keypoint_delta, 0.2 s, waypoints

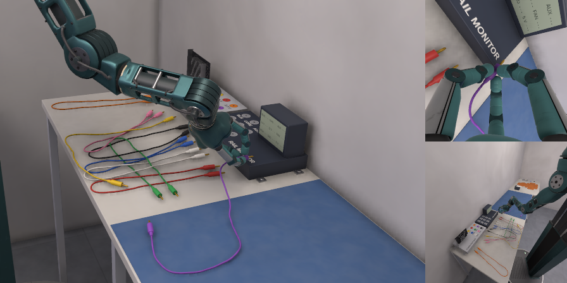R 104 607 1145, 64 70 32, 70 -36 -62, 8, tips 0 -13 152, 9 5 150, -12 7 152. Base. Camera 677, 3 45 89, 100 -6 0

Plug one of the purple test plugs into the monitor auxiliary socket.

R514514508506497495494503505t500502499i500500500m505497498
